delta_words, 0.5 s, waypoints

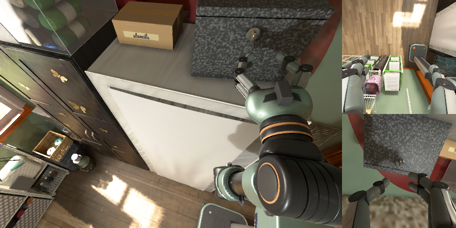R 180 211 258, 16 0 99, -95 26 15, 38, tips 0 -28 145, 12 27 146, -12 27 146. L -52 602 -513, 0 100 0, 32 0 95, 126, tips 0 75 145, 12 -74 147, -12 -74 147. Camera 2140, -4 84 54, 100 5 0

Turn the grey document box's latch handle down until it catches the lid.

R left 2 up 2 near 11 tipaway 0 open 1t500500500i500501500m500500500 L away 2
